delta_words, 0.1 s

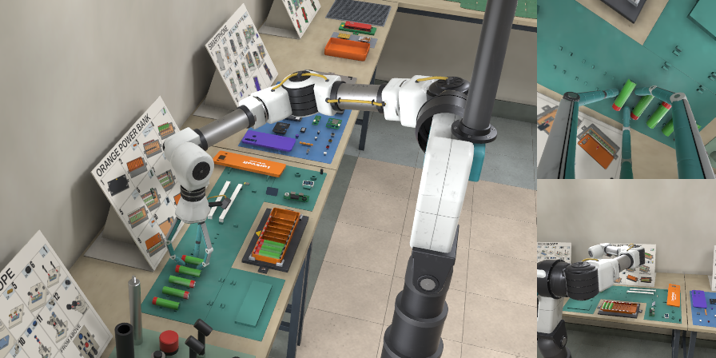R -122 1214 1457, 0 100 0, -26 0 -97, 36, tips 0 -24 199, 22 12 200, -21 12 199. Base. Camera 1227, 3 55 84, 100 -6 0

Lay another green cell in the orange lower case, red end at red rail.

R down 2 away 1 tipaway 0 close 8t500503500i497499499m502499500 B500500500
